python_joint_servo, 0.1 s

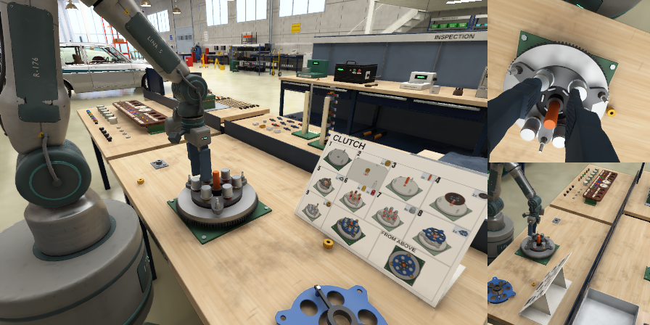R joints -20 4 137 0 39 1, 347 114 144, 0 0 -100, -33 94 0, 40. Torso joints 130. Base. Camera 269 -588 494, 28 86 -42, 95 -31 -1
arm.servo_j([-0.345, 0.067, 2.387, -0.002, 0.682, 0.009])
arm.gripper.move(0.040)
torso.move(0.130)
base.move(0.000, 0.000, 0.000)

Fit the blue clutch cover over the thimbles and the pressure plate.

arm.servo_j([-0.180, 0.066, 2.369, -0.001, 0.703, -0.175])
arm.gripper.move(0.064)
